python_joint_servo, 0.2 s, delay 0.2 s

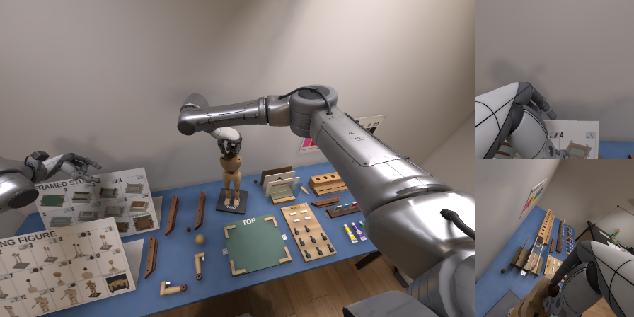R joints 87 29 -84 84 87 -116 173, 669 -112 339, 1 0 -100, -22 -98 0, 11, tips 15 31 134, 16 68 135, 7 48 68, -11 47 60. L joints 31 77 -40 111 59 -38 76, 671 377 341, 15 -56 -82, -96 -28 2, 34, tips 13 -16 134, 17 -86 136, 7 -47 80, -11 -43 71. Torso joints 857. Base. Head -13 42. Camera 138 -16 802, 72 -17 -67, -23 -97 0
right.servo_j([1.517, 0.503, -1.459, 1.458, 1.517, -2.016, 3.025])
right.gripper.move(0.011)
right.move_thumb(0.015, 0.031, 0.134)
right.move_index(0.016, 0.068, 0.135)
right.move_middle(0.007, 0.048, 0.068)
right.move_ring(-0.011, 0.047, 0.060)
left.servo_j([0.539, 1.351, -0.694, 1.930, 1.036, -0.659, 1.326])
left.gripper.move(0.034)
left.move_thumb(0.013, -0.016, 0.134)
left.move_index(0.017, -0.086, 0.136)
left.move_middle(0.007, -0.047, 0.080)
left.move_ring(-0.011, -0.043, 0.071)
torso.move(0.857)
base.move(0.000, 0.000, 0.000)
head.move(-0.229, 0.735)

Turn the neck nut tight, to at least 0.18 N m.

right.servo_j([1.517, 0.502, -1.464, 1.461, 1.518, -2.012, 3.025])
right.gripper.move(0.000)
right.move_thumb(0.015, 0.039, 0.132)
right.move_index(0.018, 0.060, 0.133)
right.move_ring(-0.011, 0.046, 0.060)
left.servo_j([0.538, 1.349, -0.695, 1.927, 1.034, -0.657, 1.325])
left.move_thumb(0.013, -0.015, 0.134)
left.move_index(0.017, -0.085, 0.136)
torso.move(0.858)
head.move(-0.228, 0.734)
